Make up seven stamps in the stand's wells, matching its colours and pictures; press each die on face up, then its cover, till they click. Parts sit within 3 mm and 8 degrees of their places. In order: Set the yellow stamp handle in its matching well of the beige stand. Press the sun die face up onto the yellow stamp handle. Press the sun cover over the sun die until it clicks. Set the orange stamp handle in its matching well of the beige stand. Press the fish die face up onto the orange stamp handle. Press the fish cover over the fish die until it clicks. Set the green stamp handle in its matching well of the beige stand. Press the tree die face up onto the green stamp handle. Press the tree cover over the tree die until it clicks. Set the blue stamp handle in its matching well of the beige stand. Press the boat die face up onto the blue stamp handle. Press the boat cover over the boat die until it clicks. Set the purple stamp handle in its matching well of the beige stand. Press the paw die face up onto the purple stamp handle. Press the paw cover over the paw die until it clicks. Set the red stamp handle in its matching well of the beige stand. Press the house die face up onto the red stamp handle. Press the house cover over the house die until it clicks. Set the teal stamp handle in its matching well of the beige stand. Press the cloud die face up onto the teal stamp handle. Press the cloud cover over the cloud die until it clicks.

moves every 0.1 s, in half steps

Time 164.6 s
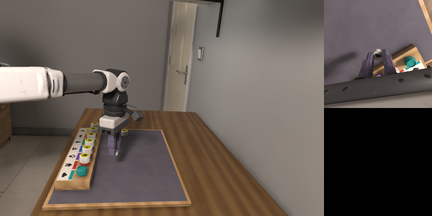C516 R468594427501600500473500404021e416529353

R419500437
R425502443
R437502452
R456502465
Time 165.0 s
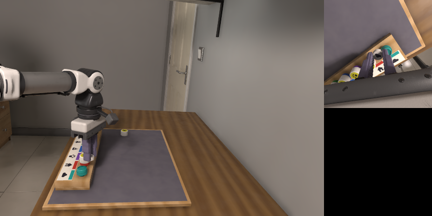C516 R453593416501600500472500404021e400528343

R473500480
R487500492
hold
hold
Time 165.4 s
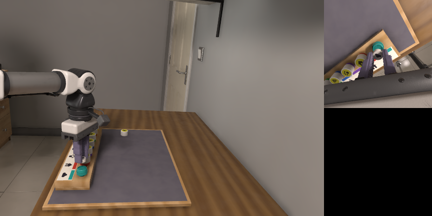C516 R449593413500600500473500404021e396529341

hold
R500520500
R500536500
R500534500
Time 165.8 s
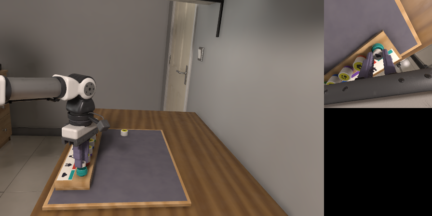C516 R449598413500600500472500404021e397530341

R500522500
R500516500
R500516500
R500522500
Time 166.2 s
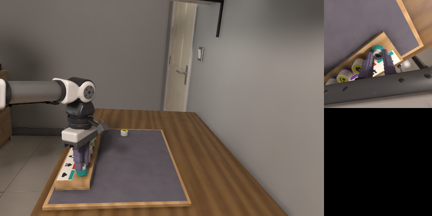C516 R449599413501600500473500404021e397531340

R500526500
hold
hold
R500514500
R500506500
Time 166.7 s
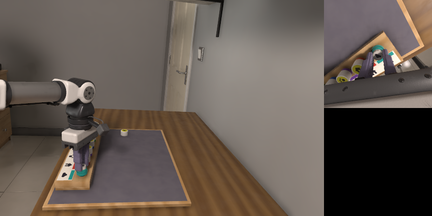C516 R449600413501600500473500404021e397532340

R500500500
R500492500
hold
hold
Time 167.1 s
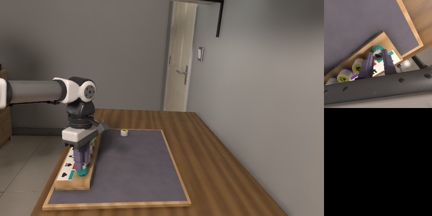C516 R449599413500600500473500404021e397531340

hold
R500504500
R500506500500500500514
R500506500
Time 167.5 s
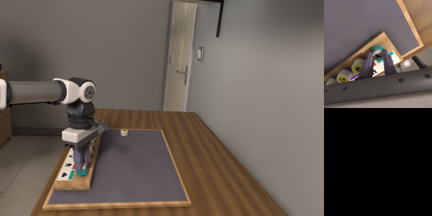C516 R449600413500600500472500404021e397531340

hold
hold
hold
hold
